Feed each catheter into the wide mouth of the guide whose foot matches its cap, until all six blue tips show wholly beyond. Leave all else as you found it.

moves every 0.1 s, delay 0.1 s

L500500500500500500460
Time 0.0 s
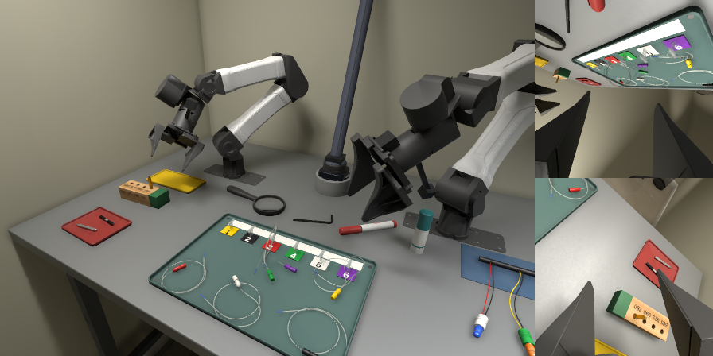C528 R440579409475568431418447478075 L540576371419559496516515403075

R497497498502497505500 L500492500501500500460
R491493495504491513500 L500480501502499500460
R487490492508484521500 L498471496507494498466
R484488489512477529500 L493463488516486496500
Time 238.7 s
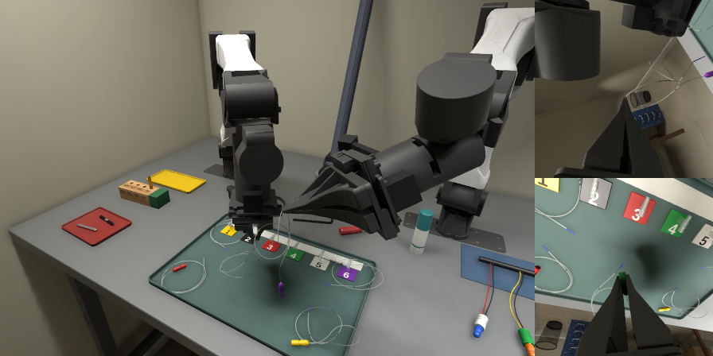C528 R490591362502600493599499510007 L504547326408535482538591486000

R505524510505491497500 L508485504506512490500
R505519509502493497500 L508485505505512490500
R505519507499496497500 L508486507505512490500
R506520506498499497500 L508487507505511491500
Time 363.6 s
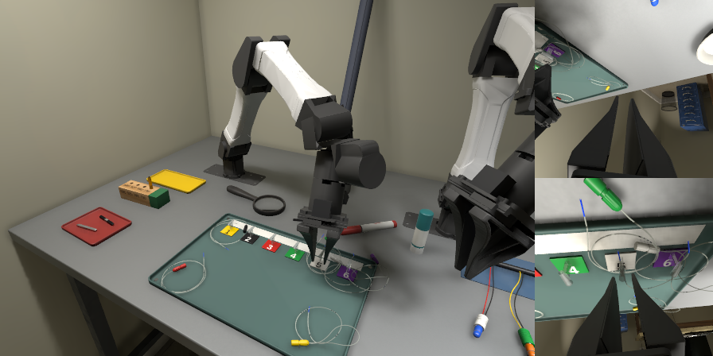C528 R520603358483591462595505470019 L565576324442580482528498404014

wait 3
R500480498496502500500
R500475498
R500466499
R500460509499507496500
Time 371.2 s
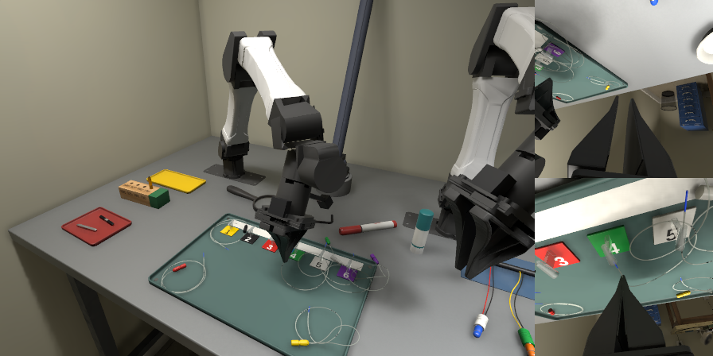C528 R504603358474590466586506450000 L565575324442580482528498404014

R506490511499497500500
R507491512499497500500
R507492513499497500500
R507492513499497500500
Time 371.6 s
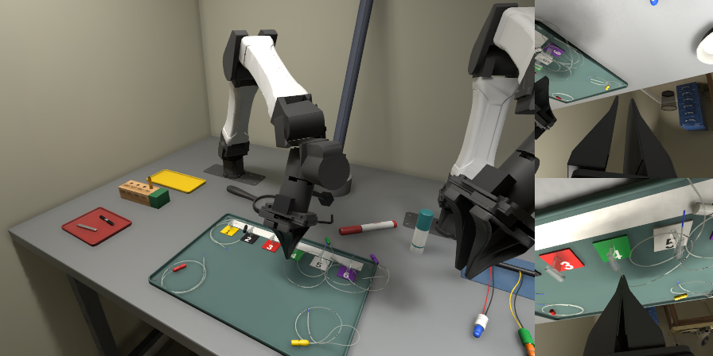C528 R506603361475590466587506452000 L565575324442580482528498404014

R507492512499497500500
R507491510
R505490508
R503490506498499500522
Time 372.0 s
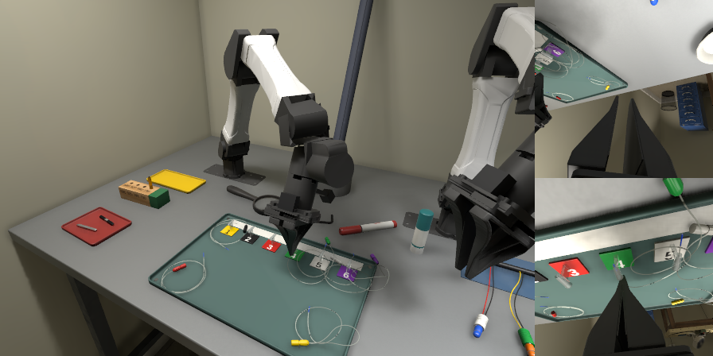C528 R508603364475591466589507454000 L565575324442580482528498404014

R501491505
hold
hold
hold
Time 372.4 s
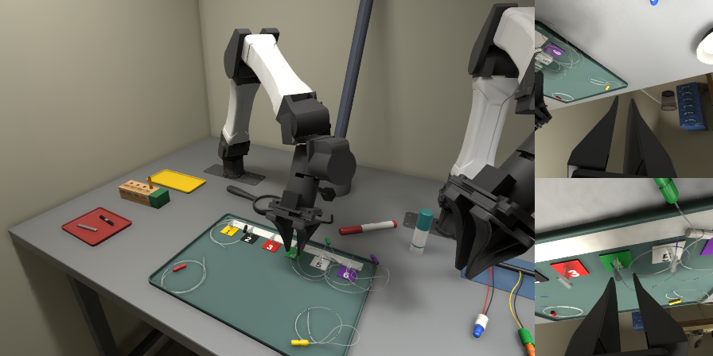C528 R508603364476591466589507455022 L565575324442580482528498404014

hold
R499491496497492498500
R498491489495484496500
R497490483493476496500
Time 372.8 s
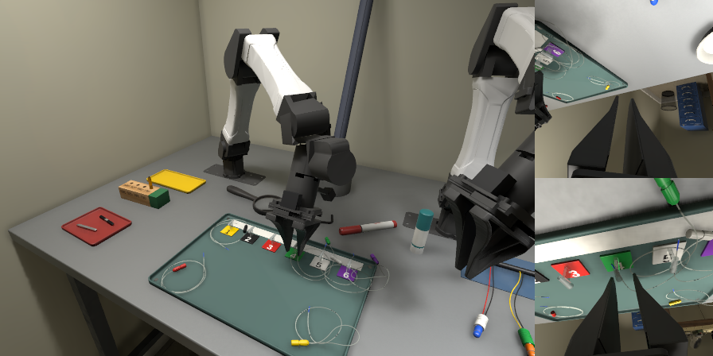C528 R508603364476591466590507456022 L565575324442580482528498404014

R499489478491470495500
R499488475489468496500
R501488477489470496497
R503488482490476497500
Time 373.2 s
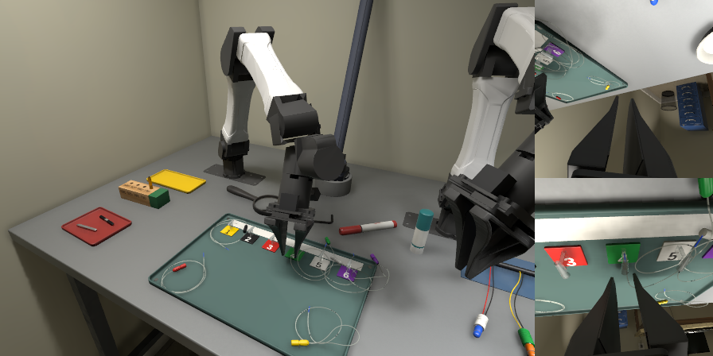C528 R506603361485590459597505476020 L565575324442580482528498404014

R505488486492483497497
hold
R504489493495493497497
R503489495
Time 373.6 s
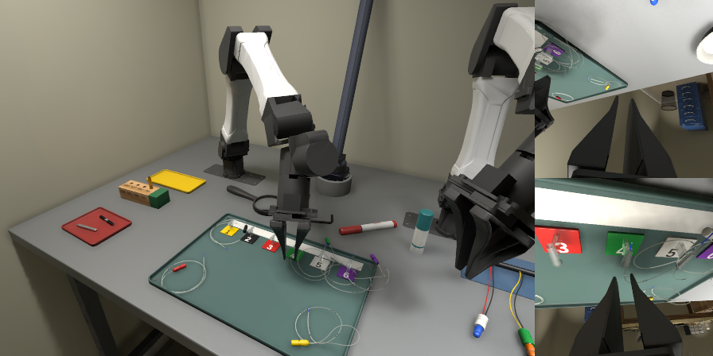C528 R506603358492588454599504491013 L565575324442580482528498404014

R502490496496497497497
hold
R502490497496498497497
hold
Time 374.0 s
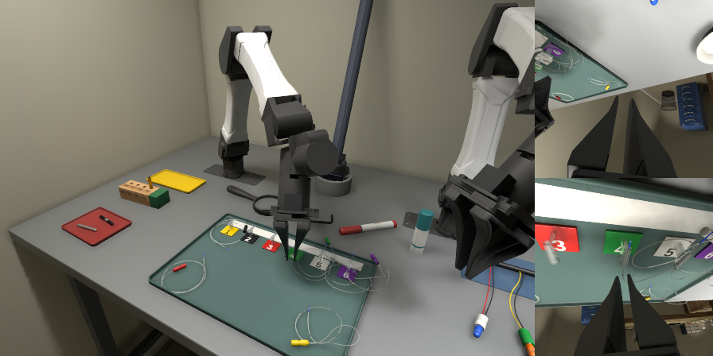C528 R506603358493588453600504492004 L565575324442580482528498404014

R501490498497498498497
hold
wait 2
R501497503502503497500
R502503509508508497500
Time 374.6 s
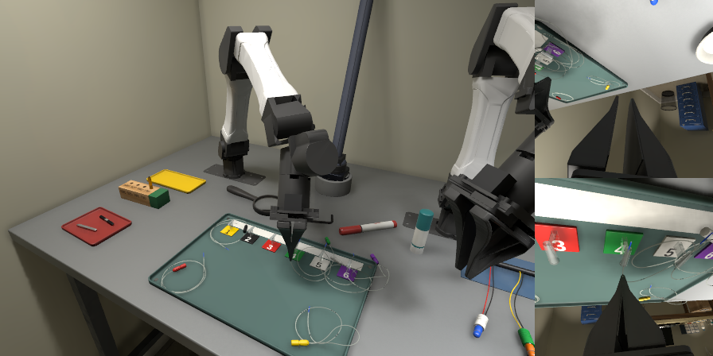C528 R506603358493588453600504492000 L566575324442580482528498404014

R505504514512512496500
R508504519515515496500
R509504519516516496500
R508506523517517497500
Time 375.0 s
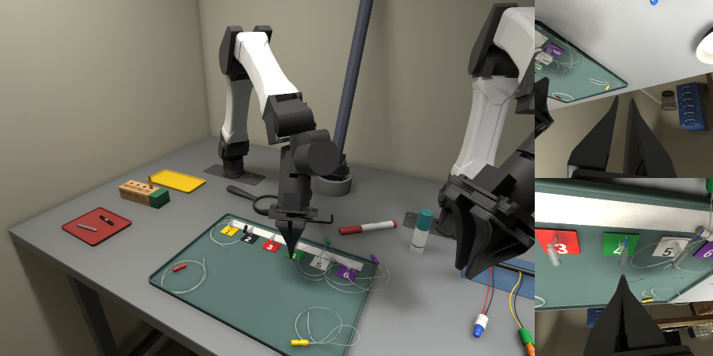C528 R507602359492590457599503486000 L565575324442580482528498404014

R507506523516515498500
R506505521514513499500
R506505517511510499500
R506505514508507499519
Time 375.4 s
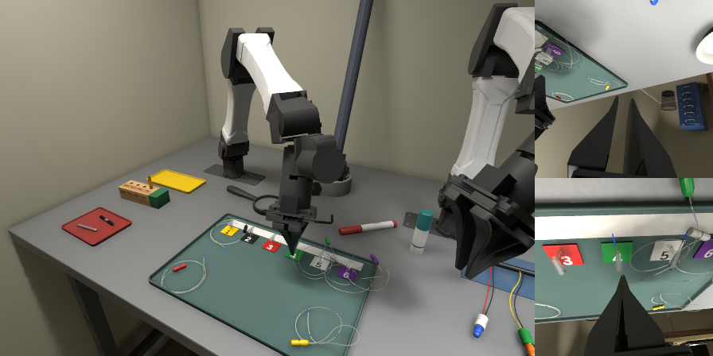C528 R508602362488594468596503474000 L566575324442580482528498404014

R506505510
hold
hold
hold
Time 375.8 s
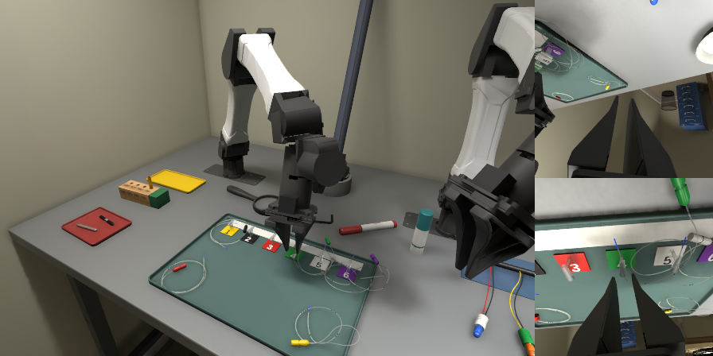C528 R508602365487595472595504469019 L566575324442580482528498404014

hold
R506484502501500497500 L487503506501499499504
R504465502498500496500 L474510510504498497500
R495449503497499496500 L456509511503496496500
R482439506496499496500 L443506509501493496500
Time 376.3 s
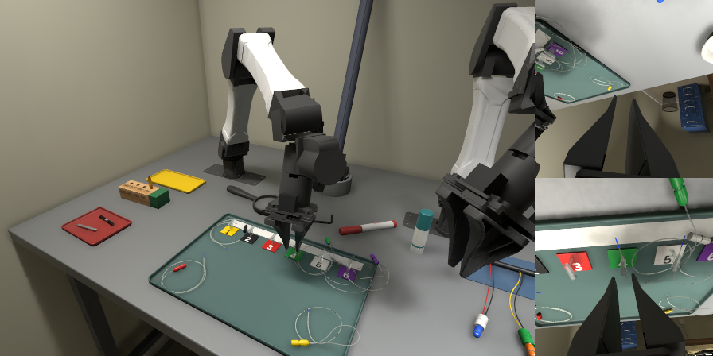C528 R508601365487595473595504468019 L562576327443580484526499404018

R466445512494500496500 L434506507500490496500
R451458518493501496500 L427504507499487497500
R439473525493502497500 L421501506497485499500
R434488533495502498500 L417500506496483501500
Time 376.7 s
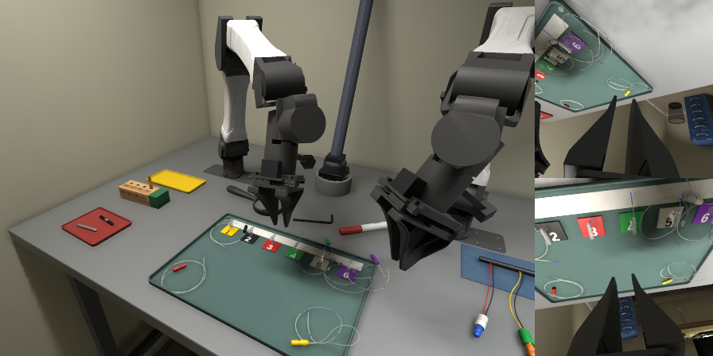C528 R499587367489594467594499465019 L543579334448584488526502404018

R436492530494501499500 L415500509496482502500
R439488525491500499500 L414502511496481503500
R439483521488499499500 L413504513497482504500
R438481520487499500500 L414505514497482505500
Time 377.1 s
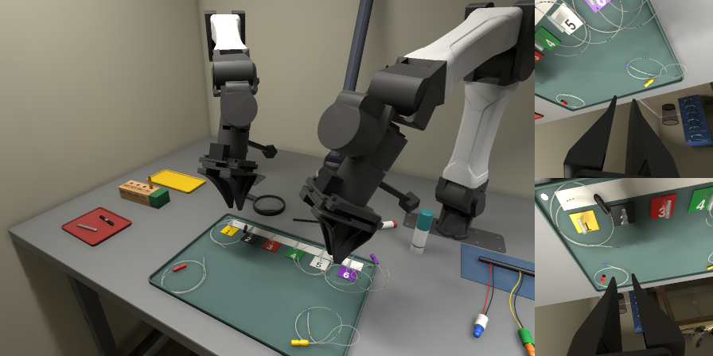C528 R478586378485593466591499459019 L520581341450585482534500406018

R437482520487498502500 L416506514497482506500
R437485521488498503500 L417507516497483507500
R437487522489497505500 L418508517497483508500
R438488522490497506500 L418510519497484509500
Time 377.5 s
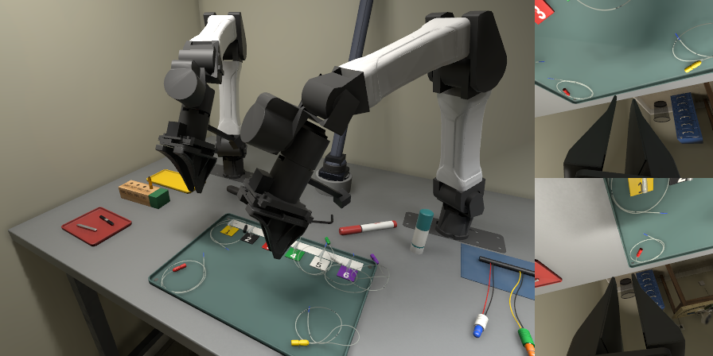C528 R458581385481589458588497453019 L497584348451583476544500410018

R442488520490496507500 L421512520497484509500
R449488517491496508500 L424515522498485508500
R459490512492495507500 L426515521498485509500
R468492508493494506500 L428515520499486510500
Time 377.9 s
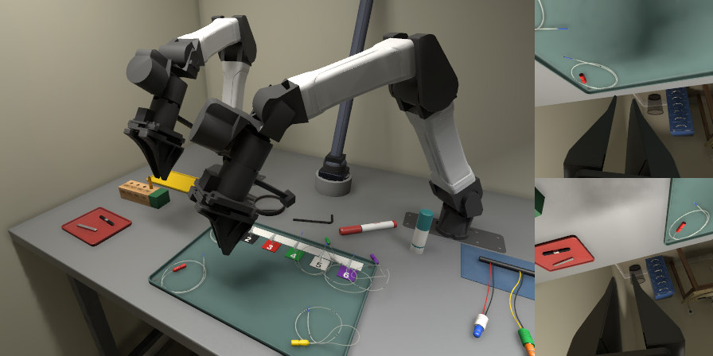C528 R439578393473585454586499449019 L475587355447579469553502415018

R479494503 L436520517499488510500
R490496500496494503500 L449528514500490509500
L470539509500492504500
L487545504500494501500
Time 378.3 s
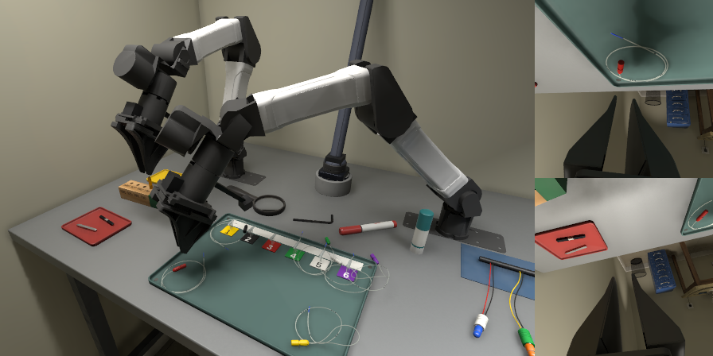C528 R432576395471582451587501451019 L457591361442574465559507420018

R501498497 L494537501500495500500
hold
hold
hold
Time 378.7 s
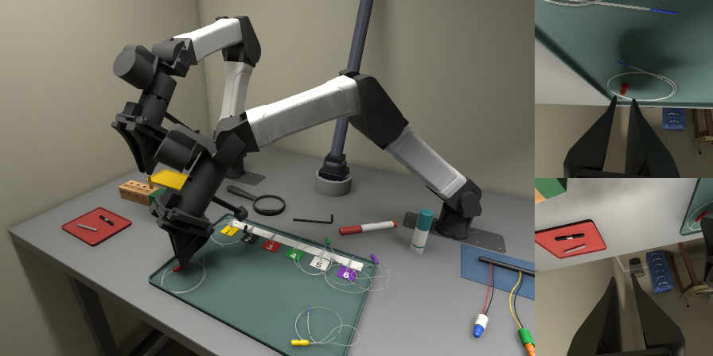C528 R432576395472582451588501452019 L455598361444574463561508422018

hold
hold
L498524500499497500500
L497529500498496501500
L497533500498495501500
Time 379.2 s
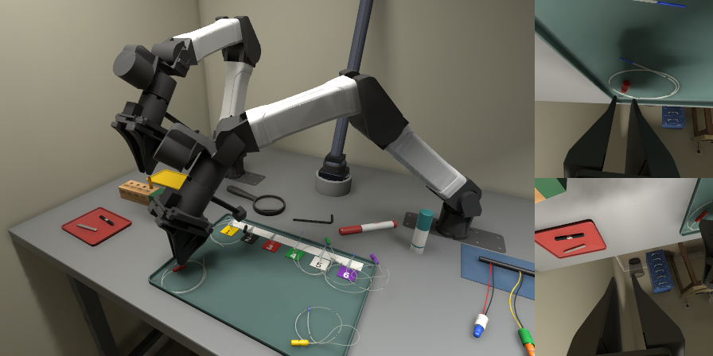C528 R432576395472582451588501452019 L455598361443573463562509422018

L498533500
L497528501
hold
hold
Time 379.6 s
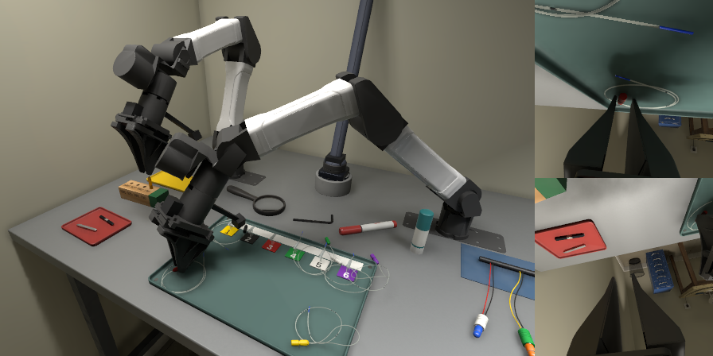C528 R432576395472582451588501452019 L454602361443572460564508424018

hold
L501522503500499499497
hold
L502522503500499498500
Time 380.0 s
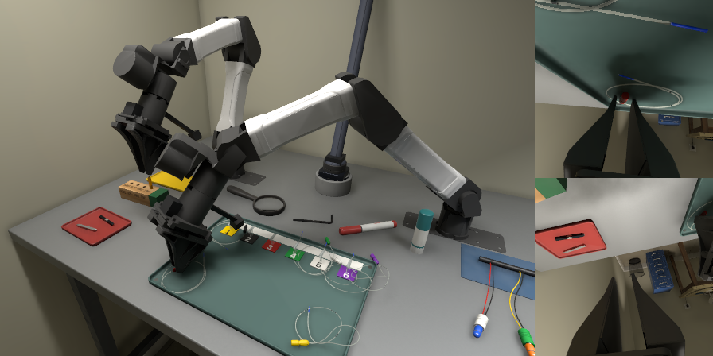C528 R432576395472582451588501452019 L453601360442571460564509424016

L502522502500499498497
hold
L503522502501499497497
hold
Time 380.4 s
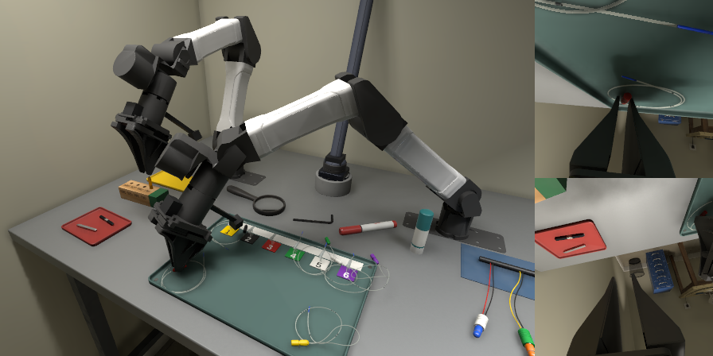C528 R432576395472582451588501452019 L453601361442570459564509424012

L504522501500499497497
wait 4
L500487499500499501500
L497454498499498506500
L498431498498498507500
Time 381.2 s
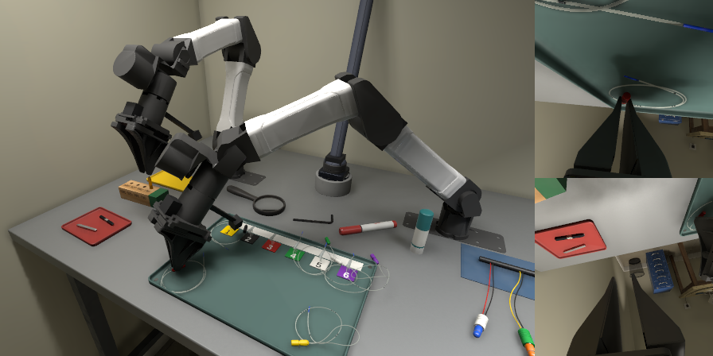C528 R432576395472582451588501452019 L453601361441570459564510424007

L500411500498500508500
L503396505497506506500
L511396511496514501500
L521430513495526488500
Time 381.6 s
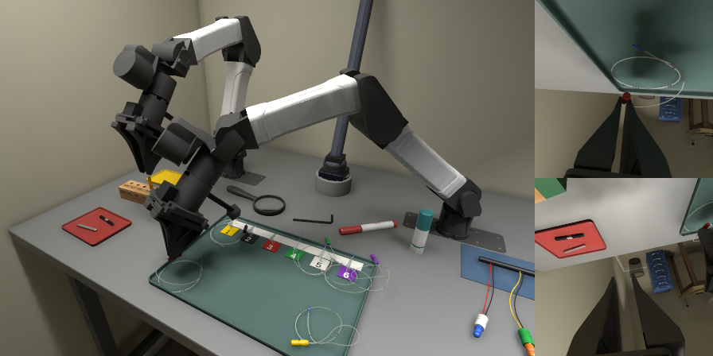C528 R432576395472582451588501452019 L452590360439568459564511424007

L532474515494538474500
L544509518493548465500
L551533520492555460500
L560541523491561460500
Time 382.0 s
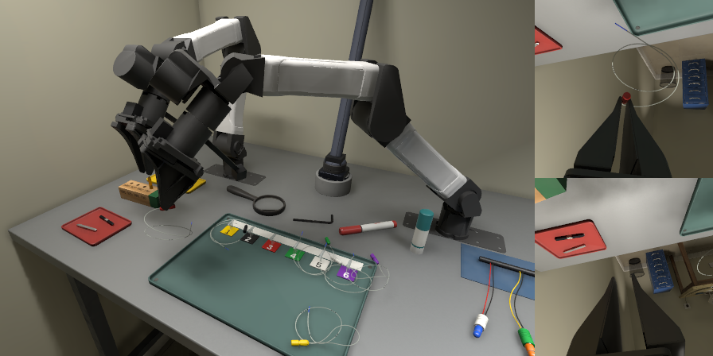C528 R432576395472582451588501452019 L453564362431565468545504411007

L565523524492565466500
L561501523495568477500
L558490524498570486500
L558485526501572493500
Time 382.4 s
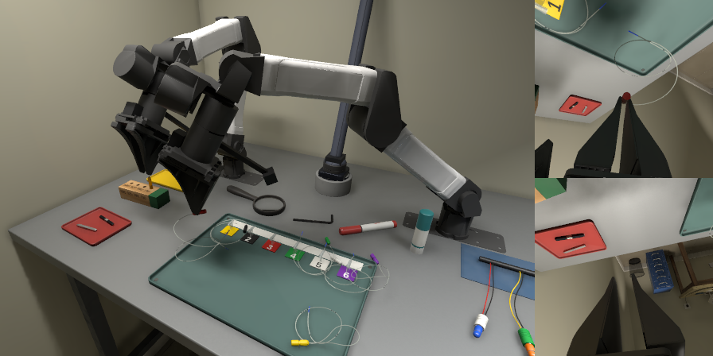C528 R432576395472582451588501452019 L466576368447585495493489401007

L555484527505572500500
L552485527508572508500
L549490527512570513500
L547498527515567517500
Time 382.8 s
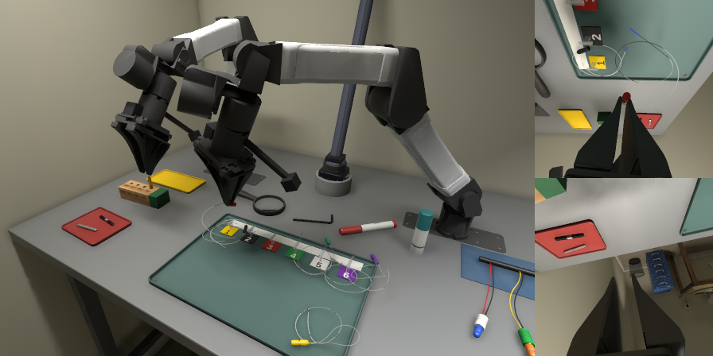C528 R432576395472582451588501452019 L481575374461589525437494423007

L543509527517561519500
L529530523517548515500
L515551518516535508500
L505560514511522500500
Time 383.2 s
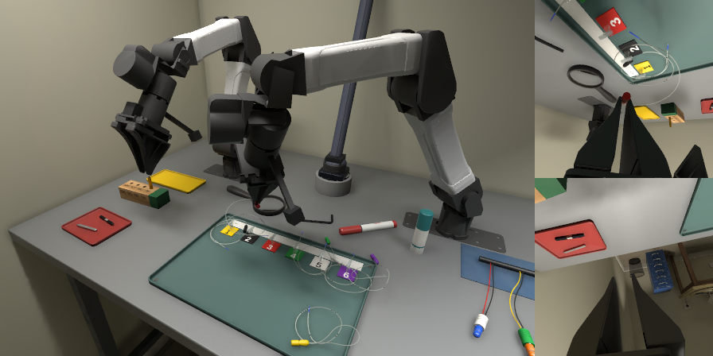C528 R432576395472582451588501452019 L494580379475580554406494466007

L500565511506513493500
L499565508503507490500
L496555506501504491500
L498543503500502494500
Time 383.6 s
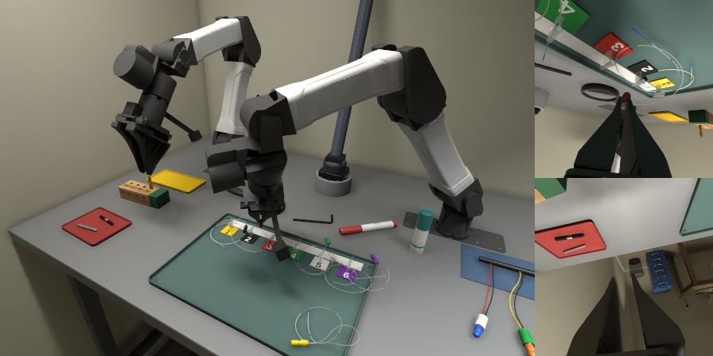C528 R432576395472582451588501452019 L495595382487576564402498482007

L501536504500502496500
L501527503
L503522503500502498506
hold
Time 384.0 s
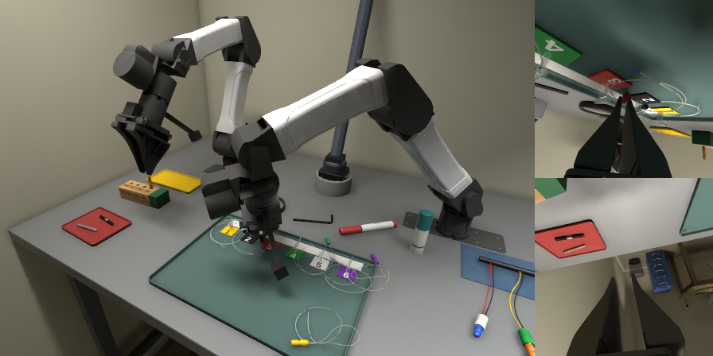C528 R432576395472582451588501452019 L495603383491576565402504482007

L501516502
hold
hold
hold
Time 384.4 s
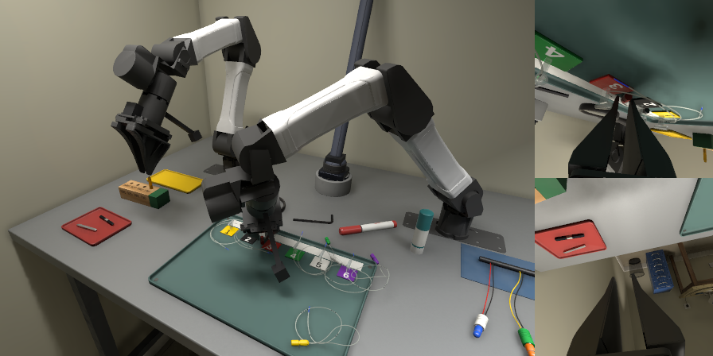C528 R432576395472582451588501452019 L496604383492575565402504482013

hold
hold
hold
L500489503500502503500
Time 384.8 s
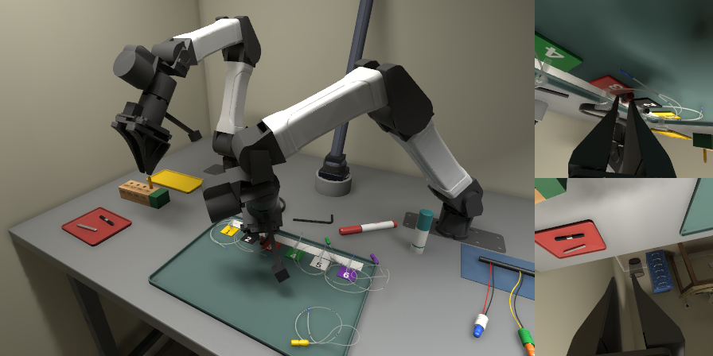C528 R432576395472582451588501452019 L496604383492575565402504482013

L498464504500501506500
L496448503497498506500
L490438501493492504500
L473450498487481500500
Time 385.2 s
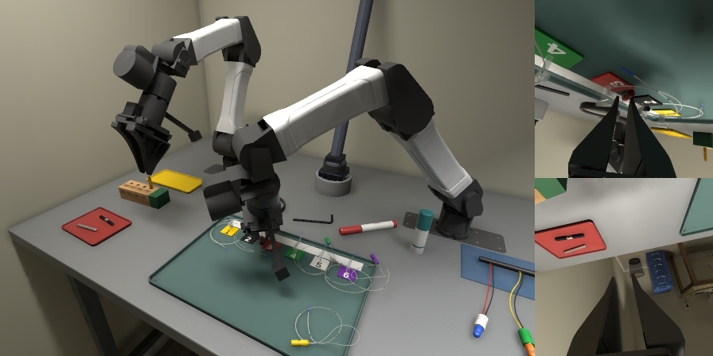C528 R432576395472582451588501452019 L496601383491576565402504482013

L457473495482469495497
L448492493481456492500
L443506490482447492500
L443522487486446493500
